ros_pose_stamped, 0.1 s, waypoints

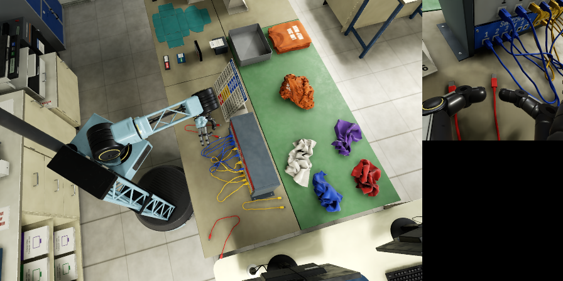R 563 -246 53, -4 -71 -70, -98 -10 16, 20, tips 0 -23 157, 30 124 157, 0 21 159, -30 124 157. Camera -26 -639 1659, 30 22 -93, 48 -88 -5
pose: {position: {x: 0.5629, y: -0.2456, z: 0.0526}, orientation: {x: 0.706, y: -0.594, z: 0.233, w: 0.307}}
gripper: {position: 0.0202}
thumb: {thumb_x: 0.0000, thumb_y: -0.0229, thumb_z: 0.1573}
index: {index_x: 0.0303, index_y: 0.1243, index_z: 0.1568}
middle: {middle_x: 0.0000, middle_y: 0.0206, middle_z: 0.1595}
ring: {ring_x: -0.0303, ring_y: 0.1245, ring_z: 0.1570}

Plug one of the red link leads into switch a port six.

pose: {position: {x: 0.5565, y: -0.2548, z: 0.0426}, orientation: {x: 0.706, y: -0.594, z: 0.234, w: 0.307}}
gripper: {position: 0.0201}
thumb: {thumb_x: 0.0000, thumb_y: -0.0241, thumb_z: 0.1577}
index: {index_x: 0.0303, index_y: 0.1238, index_z: 0.1573}
middle: {middle_x: 0.0000, middle_y: 0.0211, middle_z: 0.1595}
ring: {ring_x: -0.0303, ring_y: 0.1245, ring_z: 0.1568}
